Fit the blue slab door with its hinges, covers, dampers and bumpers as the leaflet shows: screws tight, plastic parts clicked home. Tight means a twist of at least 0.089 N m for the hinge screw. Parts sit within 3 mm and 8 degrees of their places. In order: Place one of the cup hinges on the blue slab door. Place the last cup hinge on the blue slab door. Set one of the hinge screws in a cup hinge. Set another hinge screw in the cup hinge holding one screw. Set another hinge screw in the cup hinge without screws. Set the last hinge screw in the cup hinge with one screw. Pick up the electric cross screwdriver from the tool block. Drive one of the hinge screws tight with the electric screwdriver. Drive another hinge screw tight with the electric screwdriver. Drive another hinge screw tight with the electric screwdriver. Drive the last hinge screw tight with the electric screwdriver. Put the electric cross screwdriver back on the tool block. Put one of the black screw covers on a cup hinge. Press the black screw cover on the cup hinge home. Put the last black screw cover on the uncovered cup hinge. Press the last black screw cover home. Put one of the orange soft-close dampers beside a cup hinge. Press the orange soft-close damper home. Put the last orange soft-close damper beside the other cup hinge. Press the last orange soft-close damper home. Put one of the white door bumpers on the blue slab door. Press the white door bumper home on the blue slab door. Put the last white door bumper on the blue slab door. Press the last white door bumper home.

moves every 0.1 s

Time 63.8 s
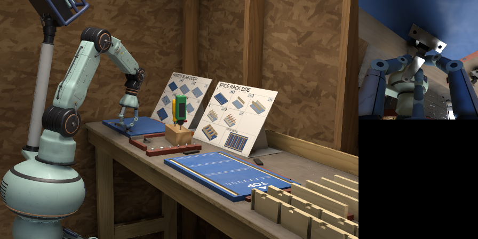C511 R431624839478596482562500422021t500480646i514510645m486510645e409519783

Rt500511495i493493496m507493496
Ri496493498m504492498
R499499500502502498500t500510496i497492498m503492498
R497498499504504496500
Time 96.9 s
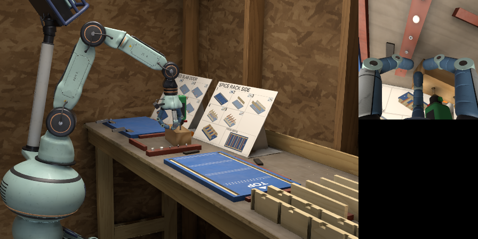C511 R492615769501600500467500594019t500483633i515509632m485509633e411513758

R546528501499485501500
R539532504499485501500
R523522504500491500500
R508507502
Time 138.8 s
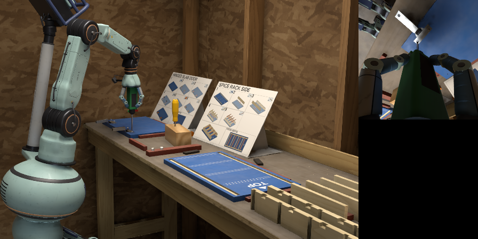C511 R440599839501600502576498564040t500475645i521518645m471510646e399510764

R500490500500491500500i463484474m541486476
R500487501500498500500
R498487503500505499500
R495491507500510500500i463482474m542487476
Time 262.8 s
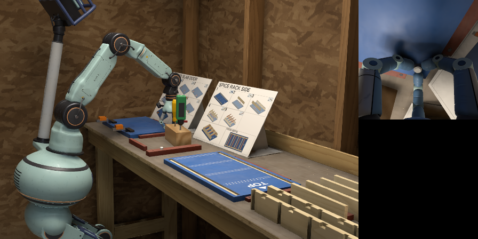C511 R488633857501600499595500532017t500483631i514507632m486508632e426525815

Ri502502500m498501500
Ri502501500
R500499500
R500492500
R499485501501500501500
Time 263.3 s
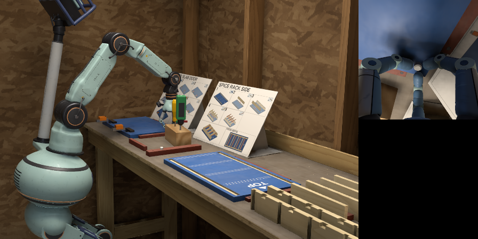C511 R488631857501600499595500532020t500482632i516509632m485509632e426524815

R493488506t500499501i500501501m499501501
R488497510
R491503508i501501501
R497506503
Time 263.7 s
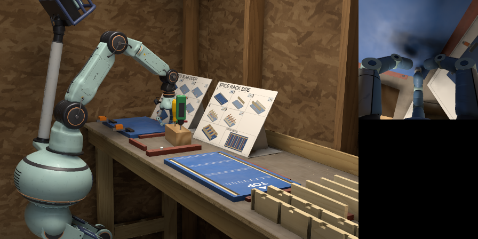C511 R485630860500600500595500532022t500481632i516510633m484509633e424523815

R500510500
R500513500
R500517500
R499521501m498501505
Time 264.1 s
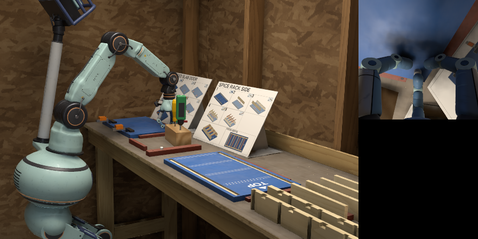C511 R485632859501600500595499532020t500481632i517510633m486508625e425524815

R498519501m497502508
R496516502m496503512
Ri499499500m491506512
Rt500503499i496498498m495503509
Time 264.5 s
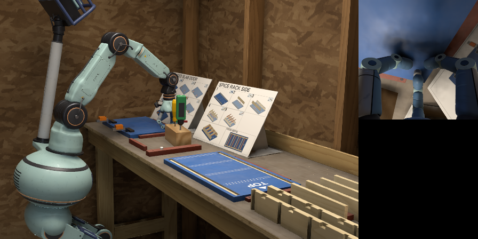C511 R485633859502600500595498532020t500481632i516509633m485508623e425524816

R496514502i495497497m497502508
R497504502t500502499i498499498
R497493501t500498500i502501500m497502509
R498490501t500496501i505503502m498502507
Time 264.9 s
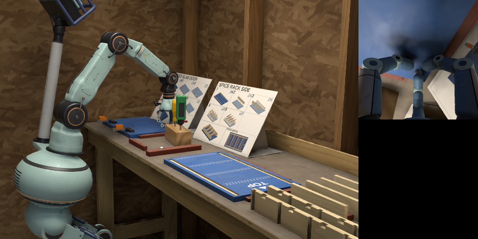C511 R484631860500600500595500532020t500482631i514508631m483510630e424524815

R501490499m499501504
R507493494
R512498490
R509503492
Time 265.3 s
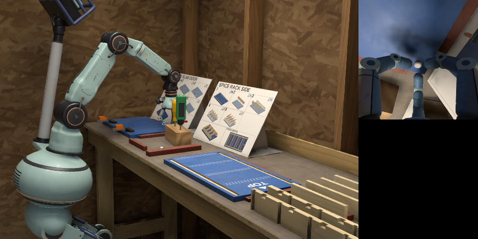C511 R488629857500600500595500532025t500480632i518510632m482511633e425523814

R504506497
R500509500
R499510500
R500507500
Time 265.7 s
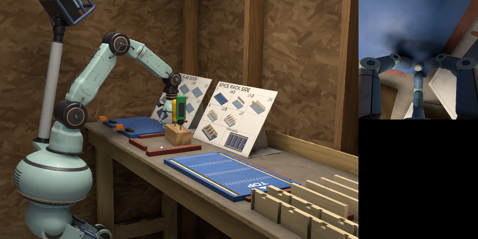C511 R488633857500600500595500532025t500480632i518510632m482511633e426524815

hold
hold
Rt500506500i496498500m505497499
hold
Ri496498500
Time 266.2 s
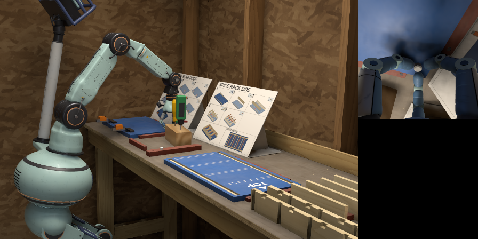C511 R488633857500600500595500532018t500484632i515509632m485509632e426525815

Rt500504500i496497500m504497500
Rt500499500i496497500m504498500
Rt500499500i498499500m501499500
Rt500501498i499499498m501499498
Rt500504497i496498496m504498496
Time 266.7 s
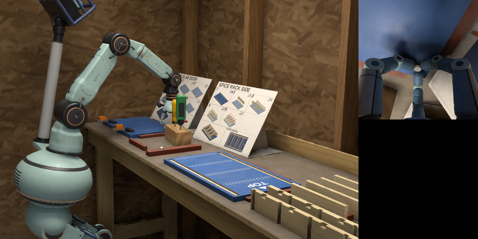C511 R488633857500600500595500532012t500485632i512507632m488507632e426525815

Rt500503498i497499497m503498497
Rt500503499m503498498
hold
R500498500
R500496500
Ri497498499
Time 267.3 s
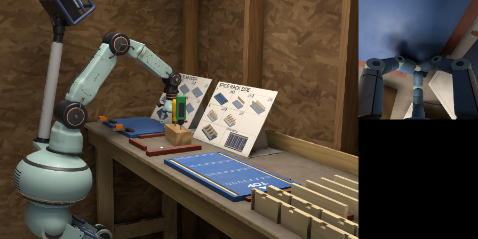C511 R488632857500600500595500532009t500487632i511507631m489506631e426524815

Rm503499499
Rt500502499
hold
Ri499499499m502499499
Rt500501500i499500500m501500500
Rt500499500i501501500m499501500
Rt500496500i503502500m497502500
Rt500494500i505502500m495503500
